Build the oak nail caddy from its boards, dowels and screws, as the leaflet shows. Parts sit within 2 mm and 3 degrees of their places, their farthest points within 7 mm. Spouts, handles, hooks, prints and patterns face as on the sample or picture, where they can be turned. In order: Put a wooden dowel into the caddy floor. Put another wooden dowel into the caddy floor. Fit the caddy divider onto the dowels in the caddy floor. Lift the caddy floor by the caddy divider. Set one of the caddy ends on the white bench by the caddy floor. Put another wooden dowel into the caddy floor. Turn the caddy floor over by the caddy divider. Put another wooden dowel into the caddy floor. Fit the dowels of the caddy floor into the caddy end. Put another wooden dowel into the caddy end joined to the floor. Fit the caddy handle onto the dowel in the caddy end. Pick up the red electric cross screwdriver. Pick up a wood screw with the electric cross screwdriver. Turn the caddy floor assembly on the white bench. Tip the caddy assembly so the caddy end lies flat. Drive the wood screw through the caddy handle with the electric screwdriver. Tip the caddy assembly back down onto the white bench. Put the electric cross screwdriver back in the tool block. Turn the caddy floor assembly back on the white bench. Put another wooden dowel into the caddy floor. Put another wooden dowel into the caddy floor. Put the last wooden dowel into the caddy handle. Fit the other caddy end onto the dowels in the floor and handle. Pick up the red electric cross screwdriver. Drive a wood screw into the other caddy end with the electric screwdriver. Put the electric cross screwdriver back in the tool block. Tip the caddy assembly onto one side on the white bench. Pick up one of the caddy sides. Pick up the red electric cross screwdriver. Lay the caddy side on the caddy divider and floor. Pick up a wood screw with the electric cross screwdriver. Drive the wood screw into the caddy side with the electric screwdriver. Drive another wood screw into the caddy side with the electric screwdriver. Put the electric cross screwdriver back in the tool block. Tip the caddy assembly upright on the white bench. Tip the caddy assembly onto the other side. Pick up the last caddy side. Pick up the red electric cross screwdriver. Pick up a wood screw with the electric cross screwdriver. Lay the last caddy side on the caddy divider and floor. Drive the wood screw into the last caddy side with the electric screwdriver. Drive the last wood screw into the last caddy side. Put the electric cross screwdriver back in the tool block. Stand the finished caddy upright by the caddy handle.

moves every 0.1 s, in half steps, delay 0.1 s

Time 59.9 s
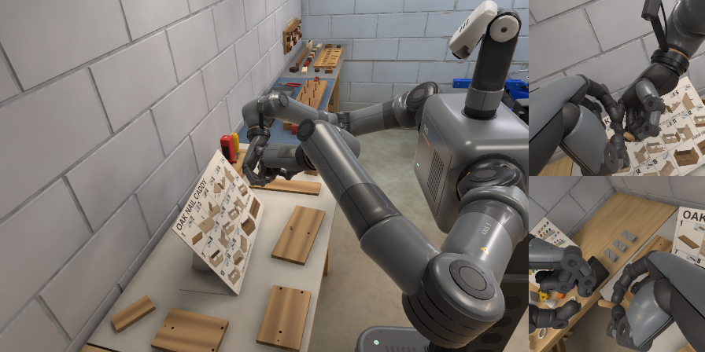C535 R495633434560544433420540455000t517537607i525554609m506545564r486543557e556643520 L496624430476588541590536475006t518470607i525437609m506456575r487460566e551600317

hold
L500502500
hold
hold
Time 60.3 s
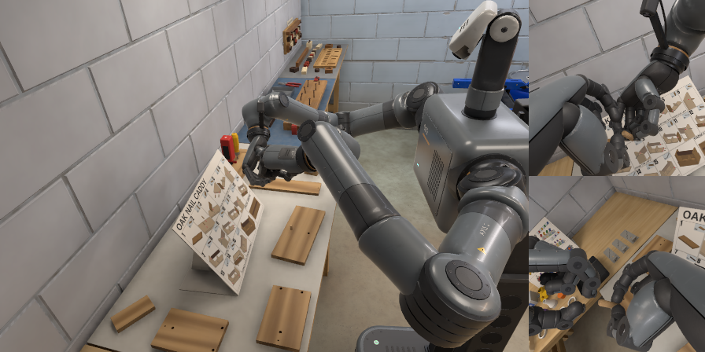C535 R495633434560545433420540455000t517537607i525554609m506545564r486543557e556643520 L496625430476588540590536475006t518470607i525437609m506456575r487460566e550601317

hold
L500502500
L499504503
L498508505
L497512506
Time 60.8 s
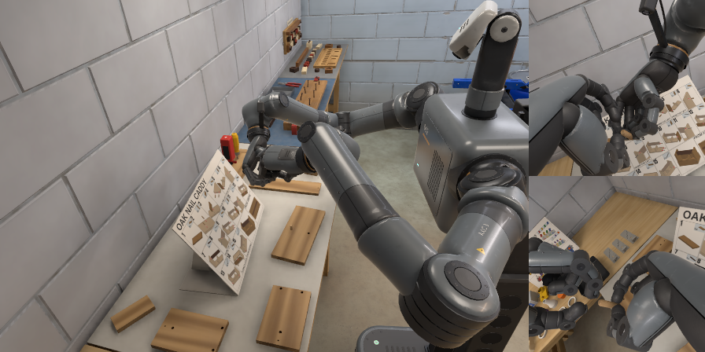C535 R495633434560545433420540455000t517537607i525554609m506545564r486543557e556643520 L496625430476588541590536475006t518470607i525437609m506456575r487460566e550601317

L496512505
L497510504
L499506503
hold
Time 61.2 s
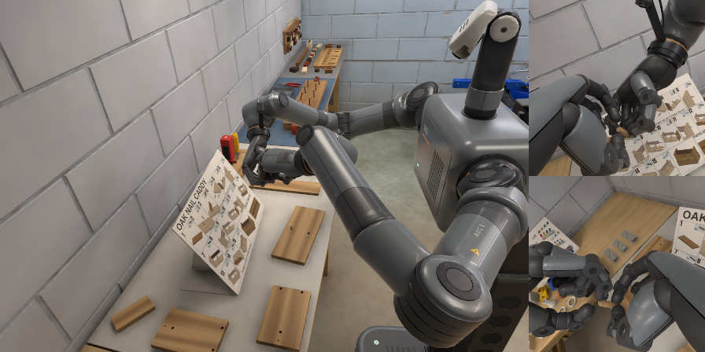C535 R495633434560544433420540455000t517537607i525554609m506545564r486543557e556643520 L495628431476588540590536475006t518470607i525437609m506456575r487460566e549602318

L500500500
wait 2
L500502500
L498502501500498500500
L499504503
L499504503
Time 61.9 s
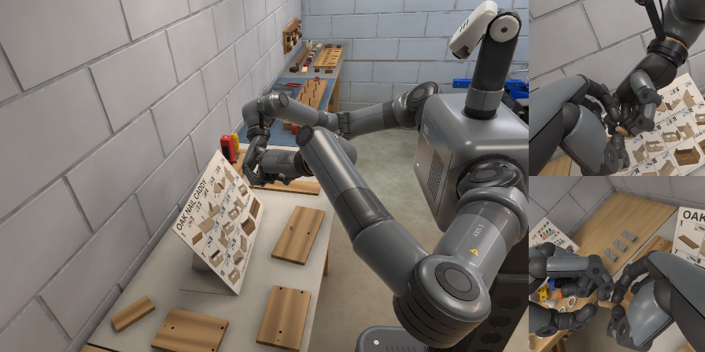C535 R495633434560545433420540455000t517537607i525554609m506545564r486543557e556643520 L495628431475588540590536476006t518470607i525437609m506456575r487460566e548603318

L501504502
L501504502501500502500
hold
L500502500
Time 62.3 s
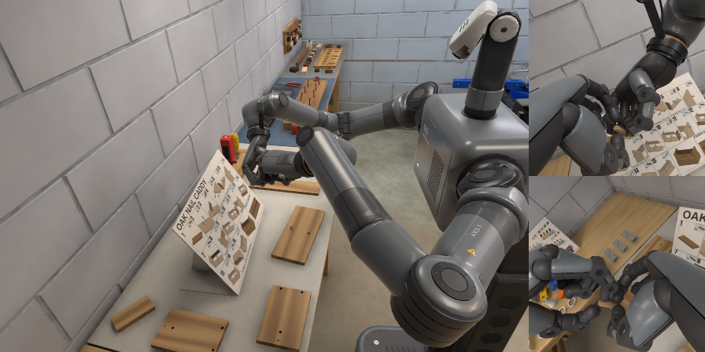C535 R495633434560544433420540455000t517537607i525554609m506545564r486543557e556643520 L495629432475588540590537476006t518470607i525437609m506456575r487460566e548603319

hold
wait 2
Lt500495500i500505500
hold
Li500505500
